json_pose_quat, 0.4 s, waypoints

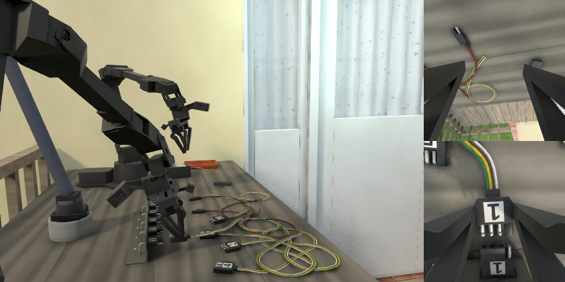R 269 -122 42, 25 2 -97, 13 -99 1, 32. L 278 299 156, 24 -3 -97, 15 99 0, 53. Camera 310 -795 332, 5 99 -14, 100 -5 -2
{"right": {"position": [0.269, -0.122, 0.042], "rotation": [0.002, -0.990, -0.064, -0.125], "gripper": 0.032}, "left": {"position": [0.278, 0.299, 0.156], "rotation": [0.121, 0.077, 0.990, -0.008], "gripper": 0.053}}

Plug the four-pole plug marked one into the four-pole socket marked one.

{"right": {"position": [0.269, -0.123, 0.039], "gripper": 0.022}, "left": {"rotation": [0.121, 0.076, 0.990, -0.008]}}
